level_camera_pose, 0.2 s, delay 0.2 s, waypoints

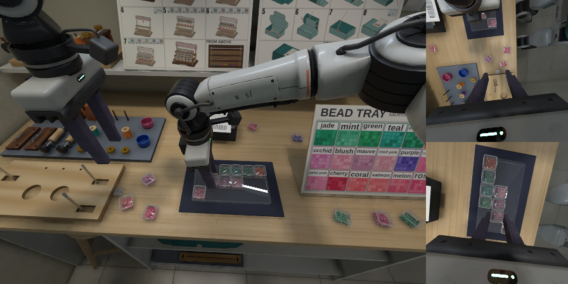R -4 442 283, 18 98 -1, -4 0 -100, 38. L -218 279 252, 0 100 0, -1 0 -100, 51. Base. Camera 482, 0 72 69, 100 0 0
R499610321518598499496500400038 L446570313500600500499500400051 B500500500

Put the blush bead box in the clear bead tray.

R499612321517598499496500400043 L445570313501600500498500400051
